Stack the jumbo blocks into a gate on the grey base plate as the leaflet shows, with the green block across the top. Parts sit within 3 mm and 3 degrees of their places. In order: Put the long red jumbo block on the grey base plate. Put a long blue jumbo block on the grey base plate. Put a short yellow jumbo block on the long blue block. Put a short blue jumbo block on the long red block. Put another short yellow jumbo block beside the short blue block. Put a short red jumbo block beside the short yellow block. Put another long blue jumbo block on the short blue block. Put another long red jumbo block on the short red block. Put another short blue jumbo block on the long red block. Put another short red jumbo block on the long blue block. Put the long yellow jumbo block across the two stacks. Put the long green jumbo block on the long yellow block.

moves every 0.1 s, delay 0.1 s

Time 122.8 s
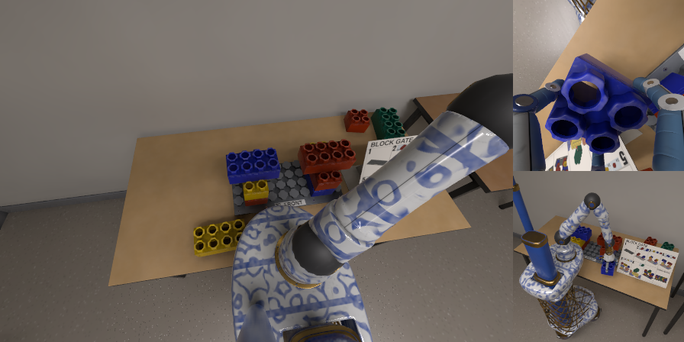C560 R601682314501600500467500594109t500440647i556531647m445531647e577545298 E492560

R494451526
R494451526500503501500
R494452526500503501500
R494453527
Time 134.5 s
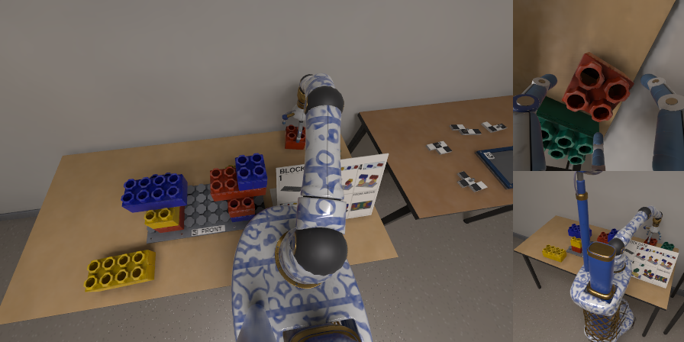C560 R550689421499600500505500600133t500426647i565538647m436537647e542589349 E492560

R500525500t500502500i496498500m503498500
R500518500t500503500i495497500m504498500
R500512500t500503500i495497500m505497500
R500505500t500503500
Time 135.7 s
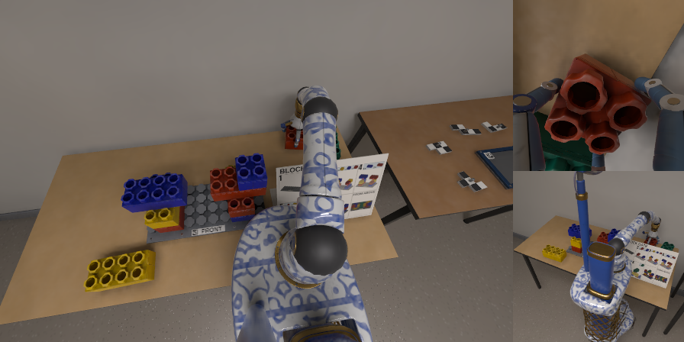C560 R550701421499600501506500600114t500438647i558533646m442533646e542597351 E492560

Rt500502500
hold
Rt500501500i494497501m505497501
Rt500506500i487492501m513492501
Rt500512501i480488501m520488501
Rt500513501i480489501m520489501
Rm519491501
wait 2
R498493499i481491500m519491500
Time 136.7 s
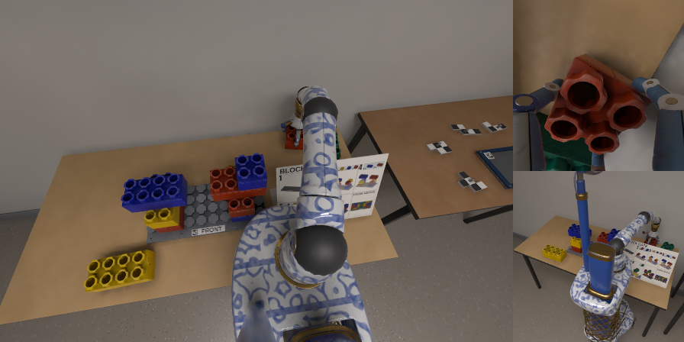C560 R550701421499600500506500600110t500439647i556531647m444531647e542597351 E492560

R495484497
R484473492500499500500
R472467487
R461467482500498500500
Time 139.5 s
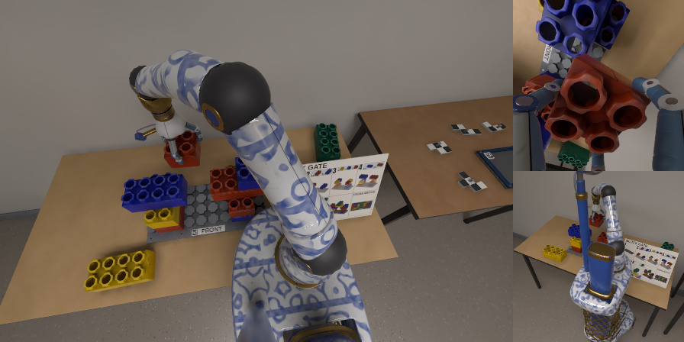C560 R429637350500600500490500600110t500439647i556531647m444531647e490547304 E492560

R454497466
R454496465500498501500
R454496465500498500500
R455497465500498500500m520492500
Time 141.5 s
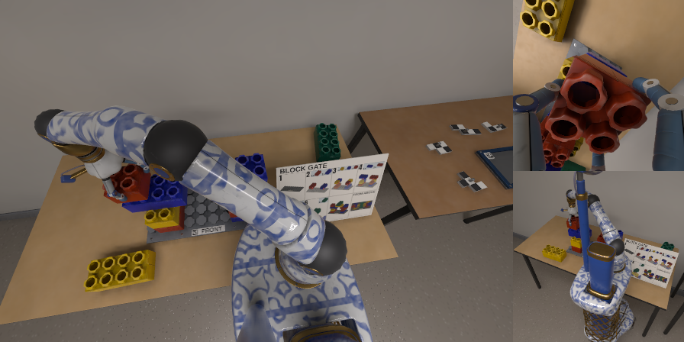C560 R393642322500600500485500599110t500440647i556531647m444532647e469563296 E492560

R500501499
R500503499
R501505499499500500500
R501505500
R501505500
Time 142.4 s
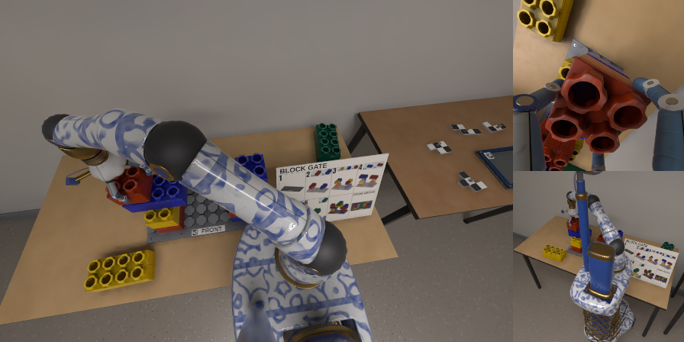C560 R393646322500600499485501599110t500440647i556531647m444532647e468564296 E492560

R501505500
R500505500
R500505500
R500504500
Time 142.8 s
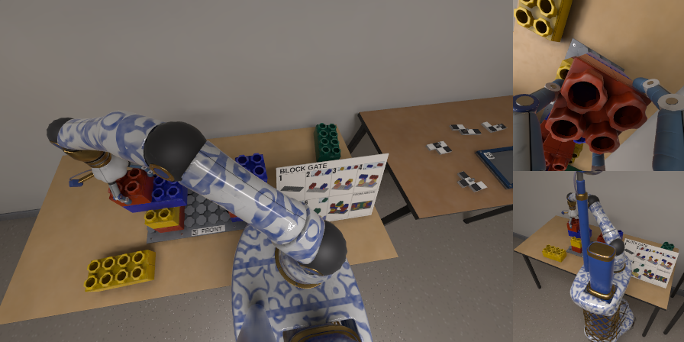C560 R393649322500600499485501599110t500440647i556531647m444532647e468565296 E492560

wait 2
R500502500t500506500i489495501m511495501
Rt500501500i499500500m501499500
R500503500t500499500i501500500m499500500
Rt500498500i501501500m499501500
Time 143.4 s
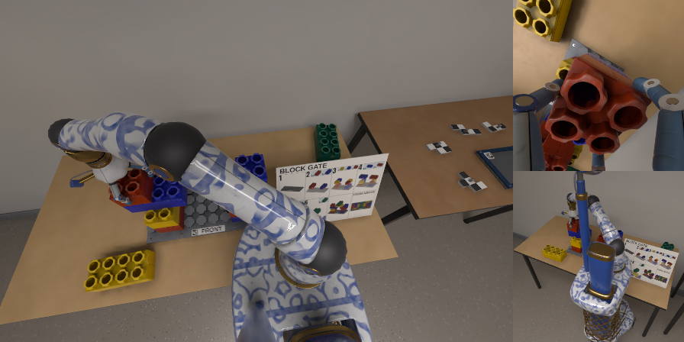C560 R393649322499600499485501599112t500439647i557532646m443532647e468565296 E492560

Rt500498500i501501500m499501500
R501500500t500497500i502502500m498502500
Rt500491500i507505500m493505500
Rt500486500i511507500m489507500
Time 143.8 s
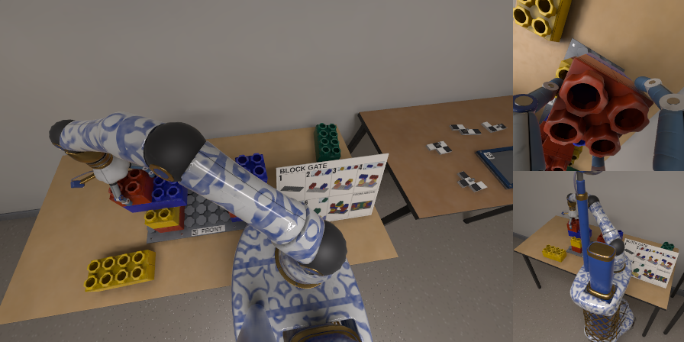C560 R393650322500600499485501599120t500435647i560534647m440534647e468565296 E492560

Rt500483499i514508498m486509498
Rt500482495i515509495m486509495
Rt500485494i511507494m489507494
R500496500t500489495
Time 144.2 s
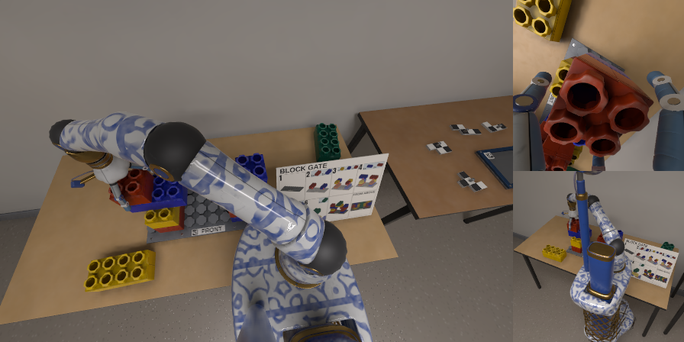C560 R394650322500600499485501599142t500416645i575543644m425543644e468565296 E492560

R500488500t500493497
R500476498t500497498
R500462496t500500499
R500459486500499500500
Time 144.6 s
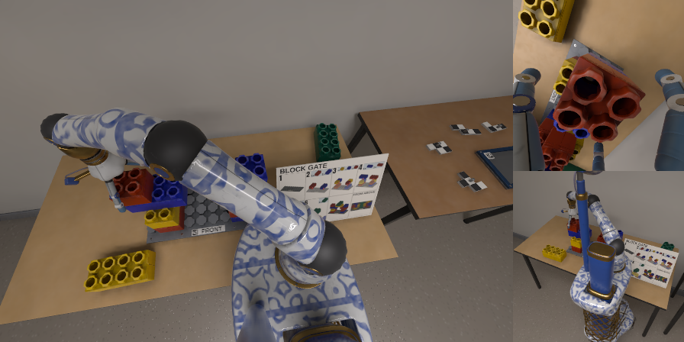C560 R393643321500600499485501599142t500407641i579546640m420546640e469563296 E492560

R500468469t500501500
R498481455500499500500
R495492448500499500500
R491500447500499500500
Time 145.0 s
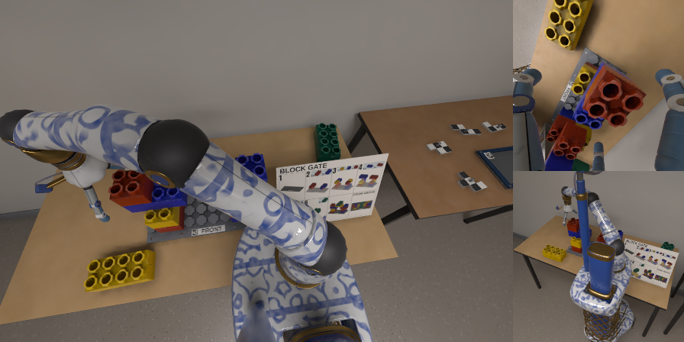C560 R393631308499600499484501599142t500408640i579546640m420546640e471557290 E492560

R487507447500498500500
R486517452
R486530461
R486541470500499500500
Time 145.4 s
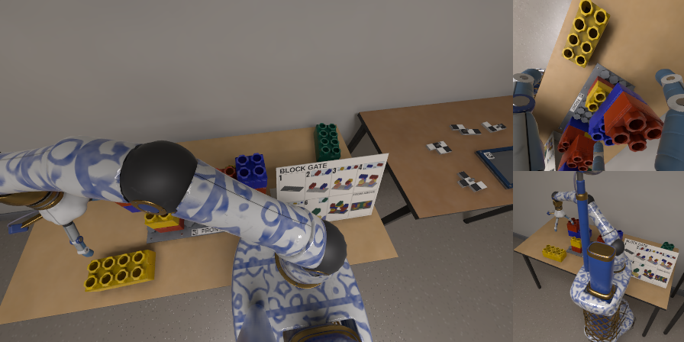C560 R388636287499600500482500598142t500408640i579546640m420546640e469557281 E492560

R486546474
R486548476
R486548478
R485548479500499501500
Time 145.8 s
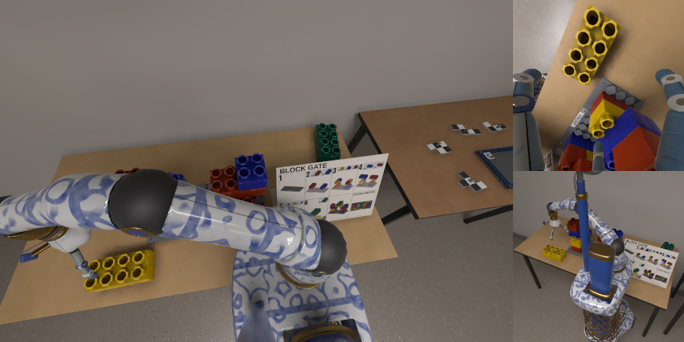C560 R381658275500600500481500598142t500408640i579546640m420546640e459570274 E492560

R485548479
R486545482
R488540486
R491531491
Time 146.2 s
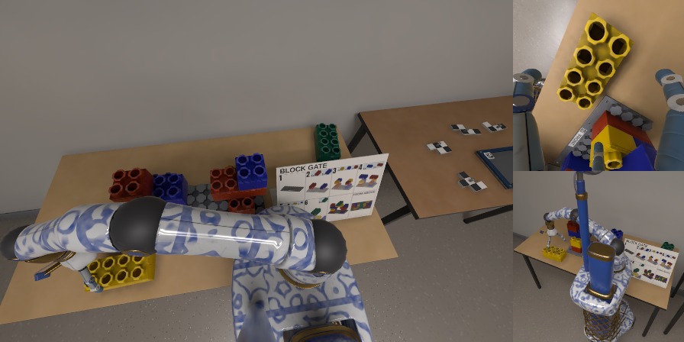C560 R376675268500600500481500598142t500408640i579546640m420546640e453582271 E492560

R495521495
R498511498
R499504500
hold
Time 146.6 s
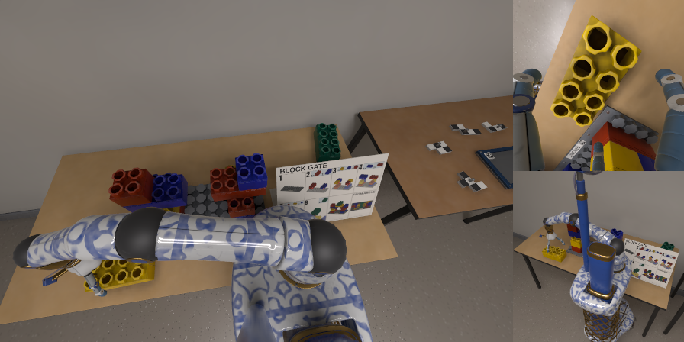C560 R374683265500600500480500598142t500408640i579546640m420546640e451591269 E492560

R500500500
hold
R500503500t500504503i497498502m504497503
R500511500
R500521500t500504503i497498503
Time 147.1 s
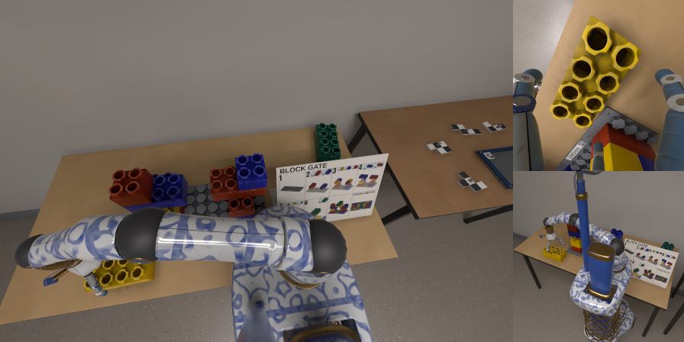C560 R374684265499600500480500598142t500410642i579546641m421545641e450591269 E492560

R500527500t500504502m504498503
R500528501t500503502i498499502m504498503
R500526500500499500500t500503502i496497503
R500521500t500503501i495497503m505497502
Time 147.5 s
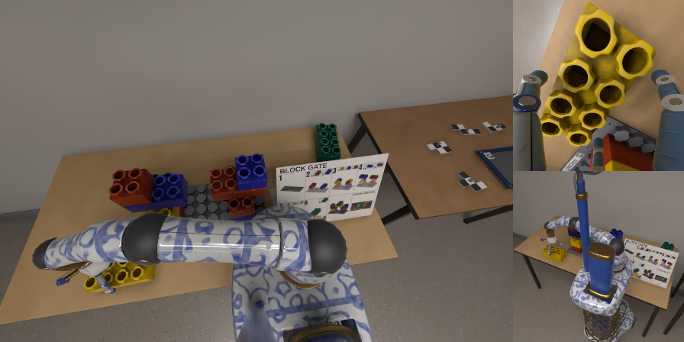C560 R374696266500600500480500598142t500415645i575544644m426542645e449600269 E492560

R500514500t500503502i495497503m505497502
R500508500t500503501i495497502
R500504500t500503501i496498501m505497500
Rt500504500i495497500
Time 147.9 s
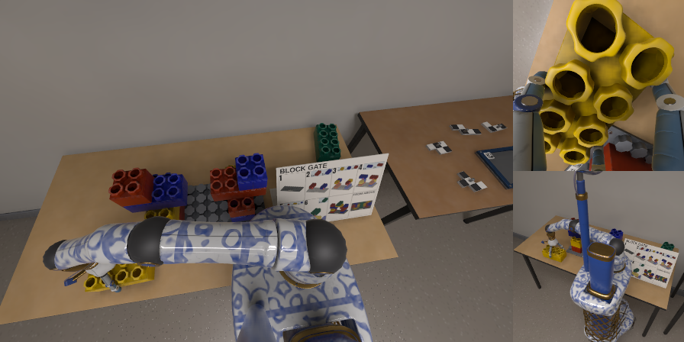C560 R374700265500600500480500598142t500418646i569540647m432539647e448604269 E492560

Rt500499500i496498500m504498500
Ri496498500m504498500
Ri496498500m504498500
Ri496498500m504498500
Ri496498500m504498500
Ri496497500m504497500
Ri496497500m499500500
Ri496497500
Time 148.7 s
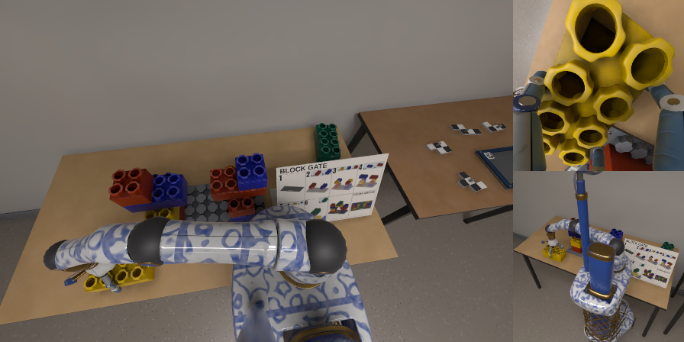C560 R374700266500600500480500598134t500416646i560536646m439536647e449604269 E492560

Ri496497500
Ri495496500
hold
Ri495496501
Ri494495501
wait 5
Rt500504502i498497501m502499501
Rt500510503i491493502m509495502
Rt500516504i483488501m516491502
Rt500519505i479486501m519488502
Ri481485500
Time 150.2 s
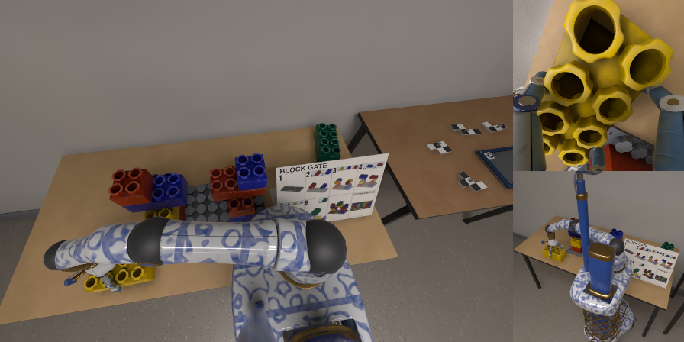C560 R374700265500600500480500598126t500419647i555535647m443535648e448604269 E492560

R501499500i485485500m511489501
R502493501i488485500m509489501
R503485502i489484500m508488501
R509471503
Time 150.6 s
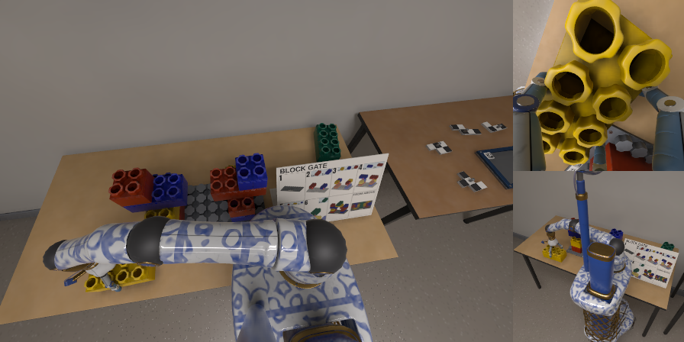C560 R375699266500600500480500598120t500419647i550535647m448534648e449600269 E492560

R517460506
R526455509499501500500i490482500m507487500
R531456512
R533457514
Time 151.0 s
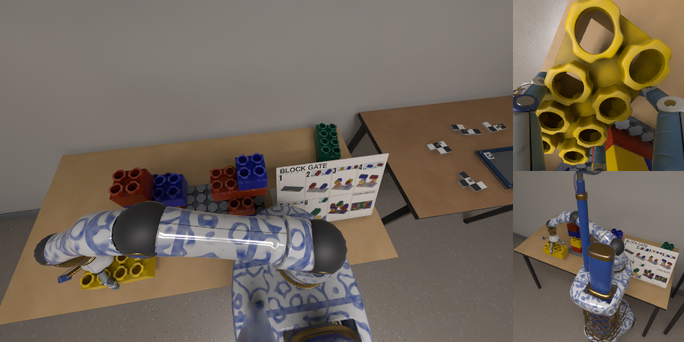C560 R381685268499600500480500598121t500419646i550535647m447534648e453583271 E492560

R533457515i491482500m506487501
R533458516500501498500
R532458517m505487501
R531458518
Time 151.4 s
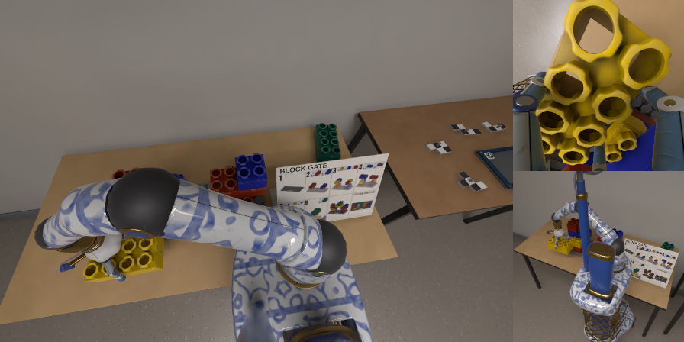C560 R396666275499600499481500598121t500418646i550534647m447533648e467558276 E492560

R531458519500501499500i492482500m504487500
R530458520
R529458522
R528459523i493482500m503487500
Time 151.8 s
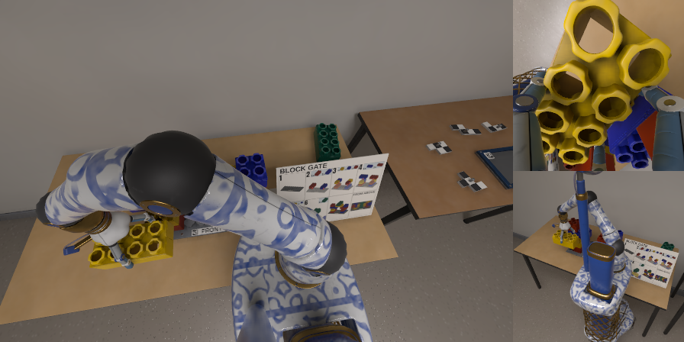C560 R407651282499600500482500598121t500418646i550533647m447533648e478547278 E492560

R527459524
R526458525500501499500
R526459527
R526463530500501499500t500518505i494482500m502486500
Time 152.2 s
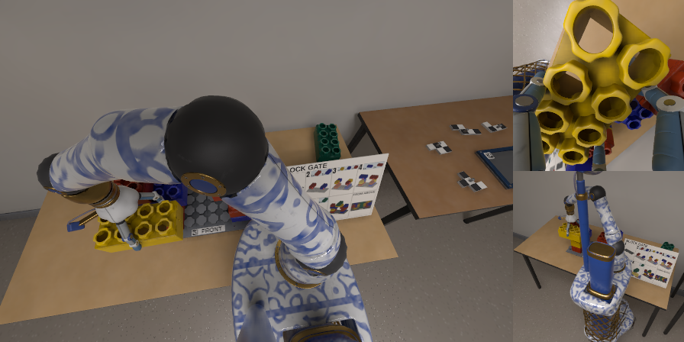C560 R418634292499600500482500598121t500418646i550533647m447533648e492537279 E492560

R527469534
R528480540500501499500
R529492544
R527503546500501499500
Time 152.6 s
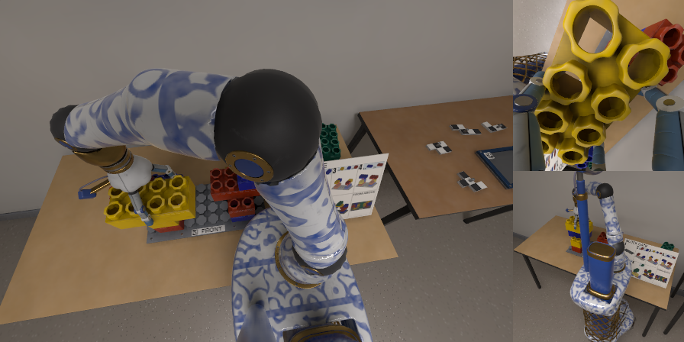C560 R429622306499600500483500598121t500417646i550533647m446532648e503533281 E492560

R524512546
R520521543
R516528538
R511532528500501500500
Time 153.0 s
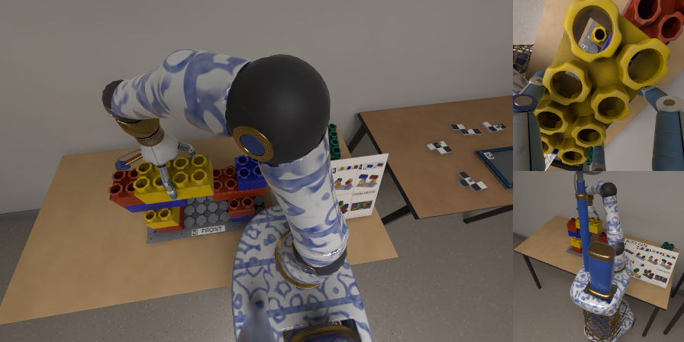C560 R440628327499600500483500599121t500417646i550533647m446532648e503534288 E492560

R507530518t500520506m503488500
R504522509
R502514504
hold
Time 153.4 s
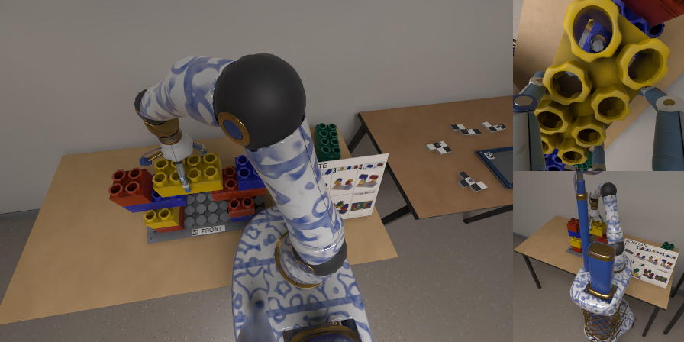C560 R443639334499600499484501599121t500417646i550533647m446532648e500536292 E492560

R500501500
R500499500
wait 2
R499501500
R499504501
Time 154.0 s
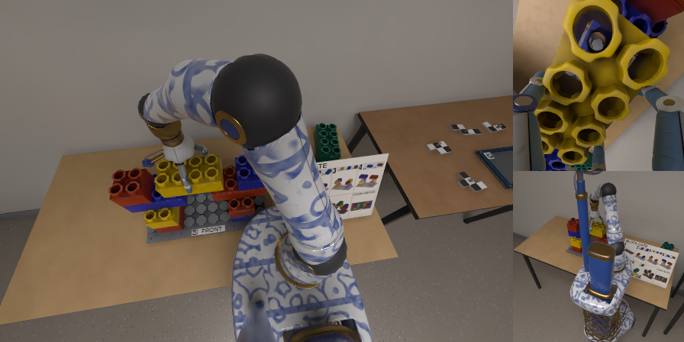C560 R443641334499600500484500599121t500417646i550533647m446532648e500537293 E492560

R499505501500499500500
R499505501
R500505500
R500505500
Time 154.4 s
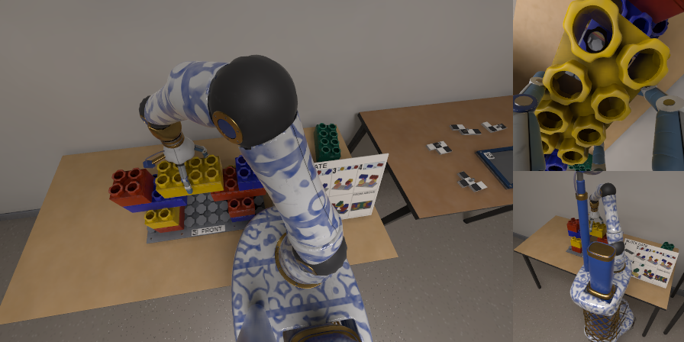C560 R442643335499600500483500599121t500417646i550533647m446532648e499538293 E492560

R500505500
R500505500
R500505500
R501505500t500521506
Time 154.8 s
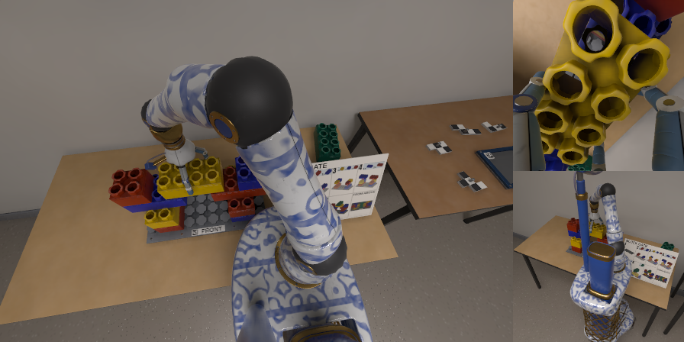C560 R442645335499600500483500599121t500417646i550533647m446532648e498538294 E492560

R501505500
R500505500
R500505499
hold
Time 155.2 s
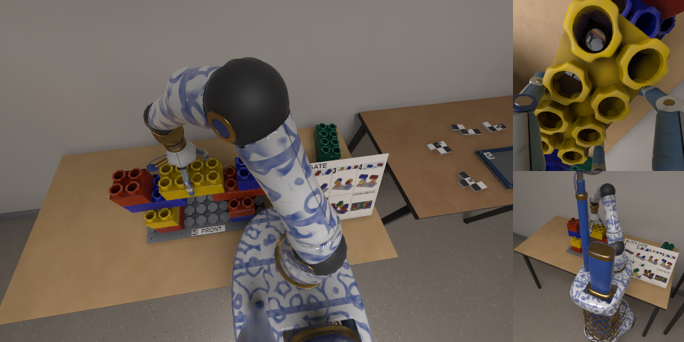C560 R442648335499600500483500599121t500417646i550533647m446532648e497539295 E492560

R500499500
hold
hold
hold
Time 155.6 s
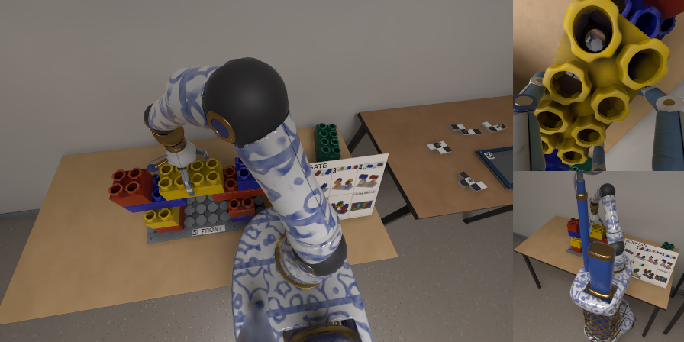C560 R442648335499600500483500599121t500417646i550533647m446532648e497539295 E492560

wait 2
R501501500500500500500t500515505i495489500m503494500
R501502500t500504502i499497500m501498500
Rt500499500i501500500m499500500
Rt500499500i501500500m498500500
Rt500499500i502500500m497500500
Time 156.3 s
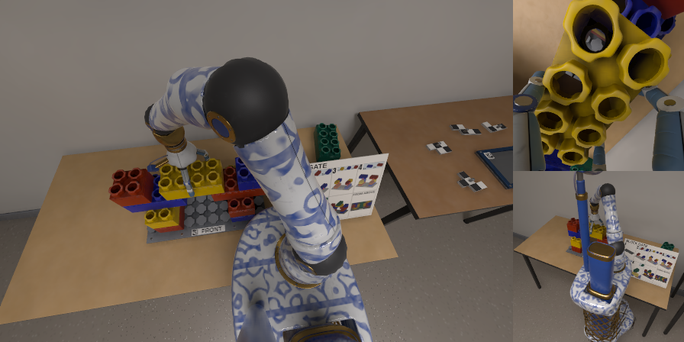C560 R442648335499600500484500599123t500415645i551534647m446533648e497539295 E492560

Rt500499500i503501500m497501500
Rt500498500i509503500m490504500
Rt500494497i522509498m482508498
Rt500490493i524510495m480510495
Rt500487490i520508493m484508493
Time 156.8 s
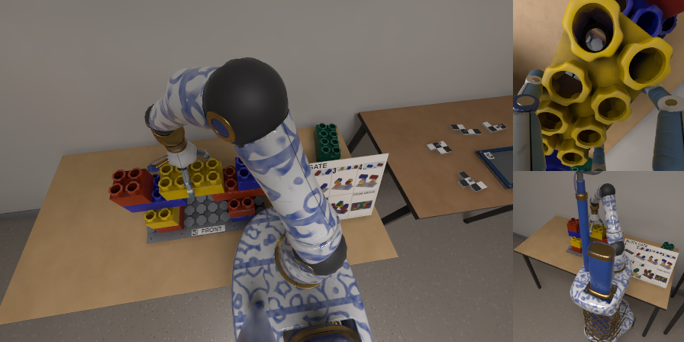C560 R442648335499600500484500599141t500410644i560538647m436538648e497539295 E492560

Rt500494495i510504495
Rt500501500
Rt500507504
Rt500507504
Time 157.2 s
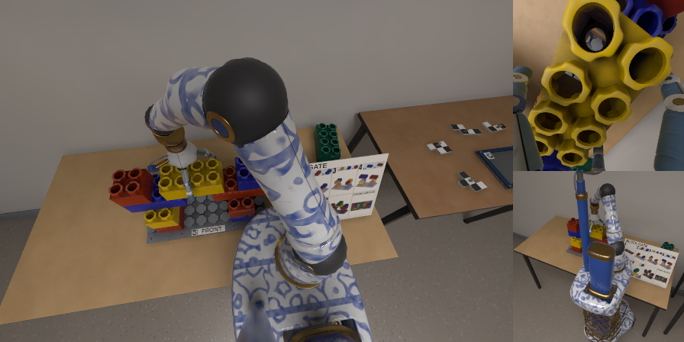C560 R442649335499600500483500599142t500402637i579546641m421545641e497539295 E492560

R500498500
R500491500
R501482500
R504468502500499500500
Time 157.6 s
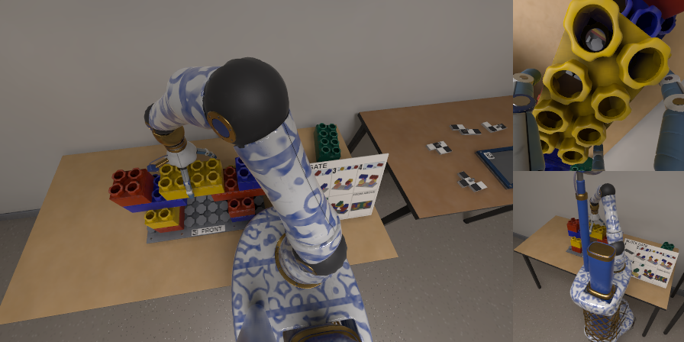C560 R442646335499600500483500599142t500408640i580546641m420546641e498538294 E492560

R509459506500498500500
R522465516500494500500
R535479525500490500500
R543491530500488499500
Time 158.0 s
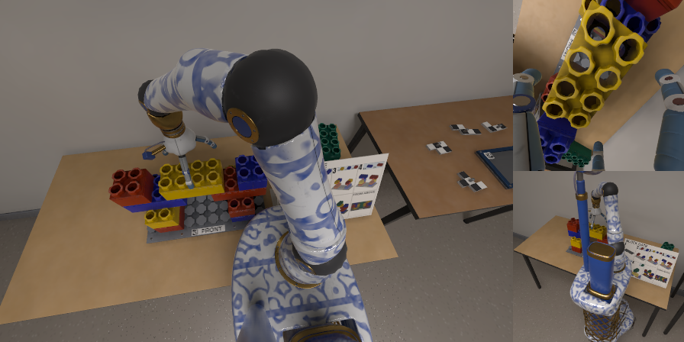C560 R447633338499600500479499598142t500408640i580546641m420546641e504535292 E492560

R546497531500487499500
R547500532500487499500
R548501531500487499500
R547500530500486499500
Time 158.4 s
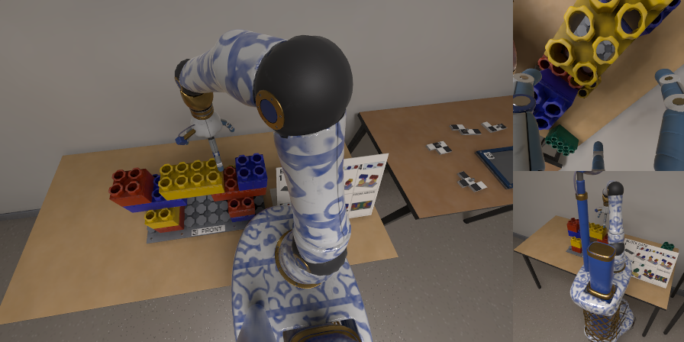C560 R465631351499600500462499592142t500408640i580546641m420546641e512533293 E492560

R547499529500486500500
R548500529500487500500
R548501529501487499500
R548505528501487499500
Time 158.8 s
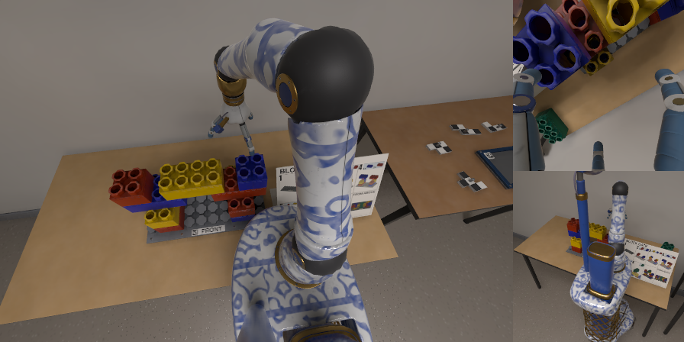C560 R487631365498600500442499582142t500408640i580546641m420546641e519533298 E492560

R548509527500487499500
R546515526500488499500
R545521524501488500500
R544524523501488500500
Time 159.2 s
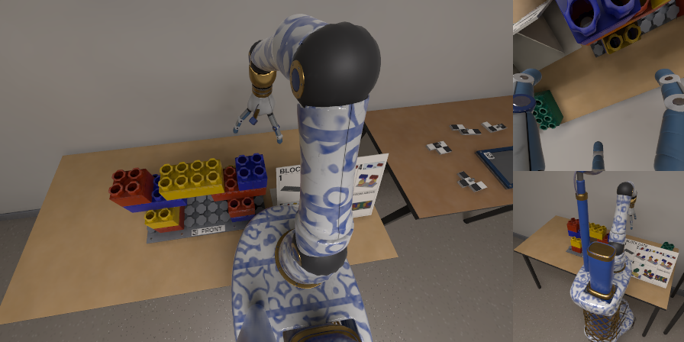C560 R505635375499600500430499571142t500408640i580546641m420546641e522535304 E492560

R544524522501488499500
R544525523501488499500
R544525522500488500500
R545525521500488500500
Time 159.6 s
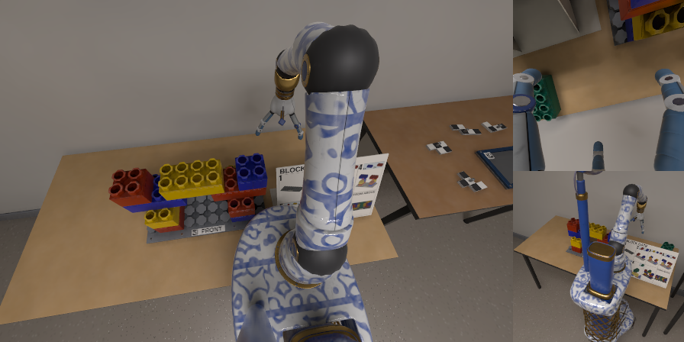C560 R523645385499600500418499557142t500408640i580546641m420546641e528541315 E492560

R546525521501488500500
R545525520501489499500
R545525520501489499500
R546525520501488500500
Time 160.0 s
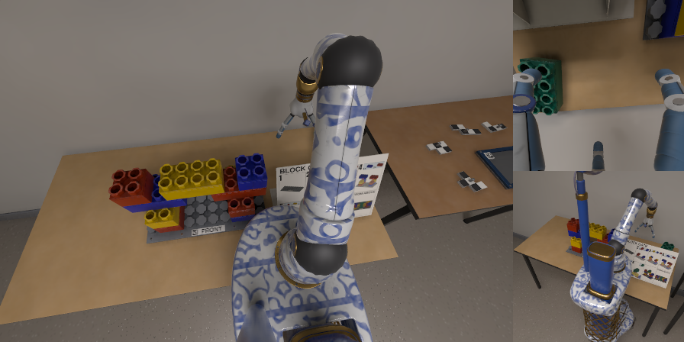C560 R542656394499600500409499542142t500408640i580546641m420546641e537549325 E492560

R547525519501488500500
R546525519501488499500
R545525519501488499500
R545525518501489499500
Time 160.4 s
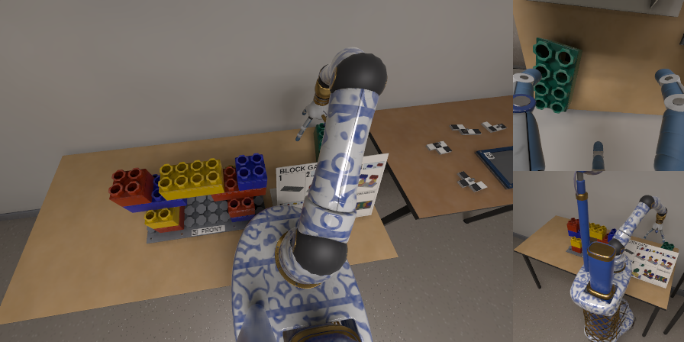C560 R561666402499600500403499526142t500408640i580546641m420546641e548561334 E492560

R544525516501489500500
R537525513501491500500
R529523511501493499500
R518518507501496499500
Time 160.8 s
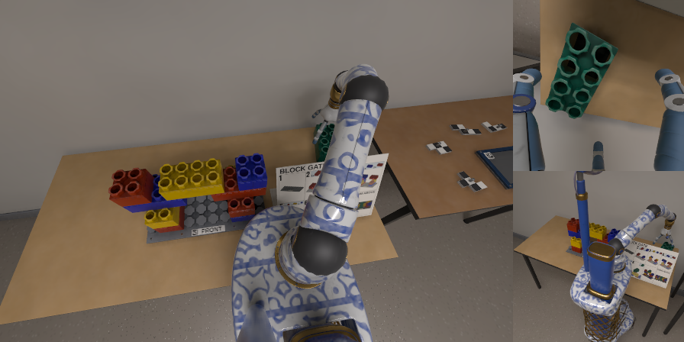C560 R579677408498600500401499510142t500408640i580546641m420546641e559576340 E492560

R509512504501498499500
R503506502
hold
R500499501501500500500
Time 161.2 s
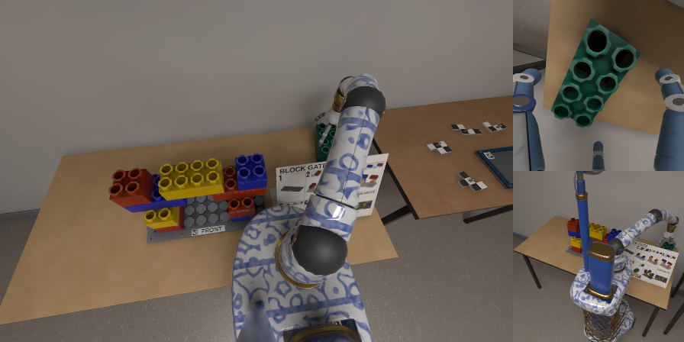C560 R585683411499600500400499506142t500408640i580546641m420546641e562582342 E492560

R500499500
hold
R499501500t500502502i496497503m504498503
R499508501t500504503i494496504m506497504
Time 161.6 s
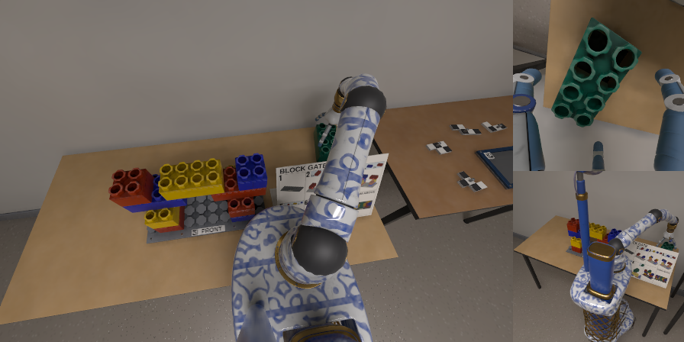C560 R585683411499600501400499506142t500408640i580546641m420546641e563582341 E492560

R499517501t500505503i494496504m506497504
R499525501499499500500t500505503i494497504m507497504
R499529500t500504502i495497502m506497502
R499527500t500503502i495497502m506497502
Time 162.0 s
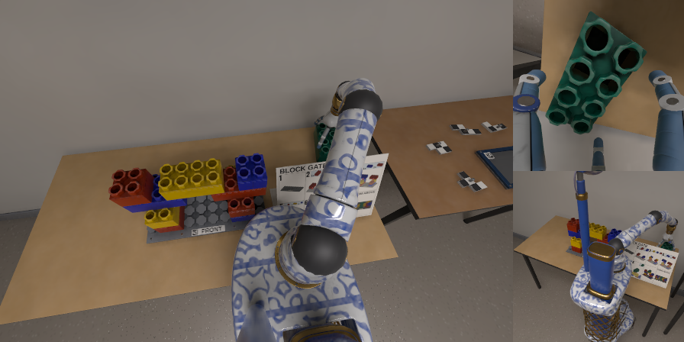C560 R584690411499600500400499505142t500413644i573542646m427542646e563589344 E492560

R500523500t500503502i495497501
R500517500t500504502i496498500m504497500
R500512500t500505501i496498500m504498500
R500505500t500506500i497498499m503498499
